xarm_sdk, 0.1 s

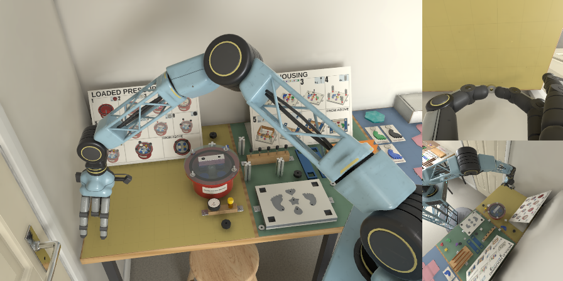R 894 92 62, 15 9 -99, -55 83 -1, 11, tips 0 -20 158, 30 108 170, 0 14 160, -30 106 170. Camera 137 536 974, 43 -64 -64, -85 -53 -4
arm.set_servo_cartesian([894.4, 92.0, 61.7, -179.4, 9.7, -146.3])
arm.set_gripper_position(62)
arm.move_thumb(0.0, -20.3, 157.7)
arm.move_index(30.3, 107.7, 169.6)
arm.move_middle(0.0, 14.1, 160.1)
arm.move_ring(-30.3, 106.1, 170.1)

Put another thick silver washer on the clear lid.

arm.set_servo_cartesian([864.5, 58.0, 99.8, -179.6, 9.6, -154.6])
arm.set_gripper_position(0)
arm.move_thumb(0.0, -17.5, 156.3)
arm.move_index(30.3, 108.5, 168.8)
arm.move_middle(0.0, 11.1, 158.8)
arm.move_ring(-30.3, 109.7, 168.8)
